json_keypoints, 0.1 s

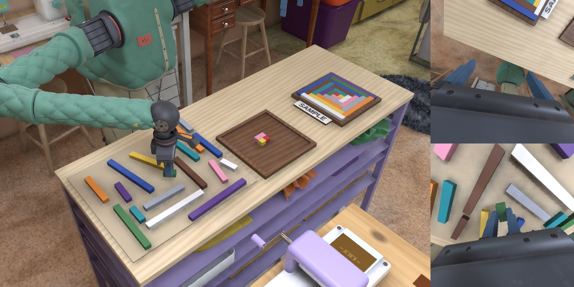R 705 -466 63, 0 0 -100, 61 -79 0, 19. L 629 301 292, 0 0 -100, 0 -100 0, 110. Camera 1384 -1063 983, -47 57 -67, 77 64 0
{"right": {"points": [705.6, -466.9, 182.8, 693.5, -451.1, 62.9, 717.3, -481.9, 62.7]}, "left": {"points": [629.0, 301.4, 411.7, 629.1, 236.4, 291.7, 629.0, 366.4, 291.7]}}

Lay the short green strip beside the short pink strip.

{"right": {"points": [706.1, -466.6, 186.1, 695.1, -452.4, 66.1, 716.4, -480.1, 66.0]}, "left": {"points": [629.1, 301.5, 411.6, 629.3, 236.5, 291.6, 629.1, 366.5, 291.6]}}
